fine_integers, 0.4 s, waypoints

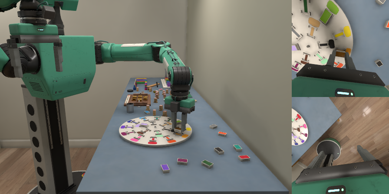R 451 -363 309, 0 0 -100, 0 -100 0, 110. L 695 43 45, 0 0 -100, 100 -8 0, 30. Base. Camera 1021 -722 387, -51 82 -25, 85 53 -1
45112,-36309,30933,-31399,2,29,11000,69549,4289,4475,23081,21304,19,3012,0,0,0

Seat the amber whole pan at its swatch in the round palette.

45108,-36288,30948,-31409,1,13,11000,69396,4321,3345,23082,21304,19,2423,-12,14,-2
